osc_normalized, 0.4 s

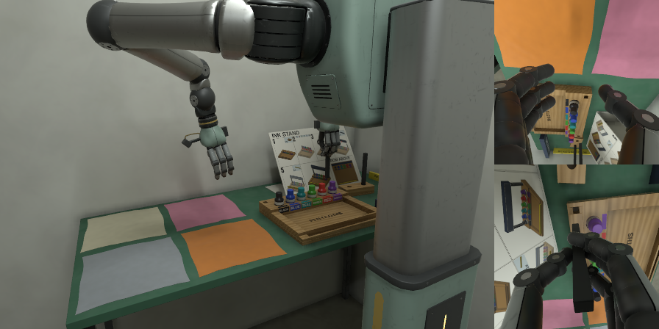R 494 -254 200, -5 0 -100, -100 3 5, 9, tips 0 -12 145, 23 -1 143, 0 14 148, -23 -1 143. L 445 225 214, 0 -17 -98, 100 -2 0, 54, tips 0 37 145, 23 -35 147, 0 -35 146, -23 -35 146. Base. Camera -478 554 490, 88 -41 -26, -43 -90 -3

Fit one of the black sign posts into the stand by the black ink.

[-0.002, 0.404, -0.003, -0.002, 0.000, 0.007, 1.00, 0.000, 0.000, 0.000, 0.000, 0.000, 0.000, 0.000, 0.000, 0.000, 0.000, 0.000, 0.000, 0.000, 0.000, 0.000, 0.000, 0.000, 0.000, 0.15, 0.000, 0.000, 0.000, 0.000, 0.000, 0.000, 0.000, 0.000, 0.000, 0.000, 0.000, 0.000, 0.000, 0.000, 0.000]
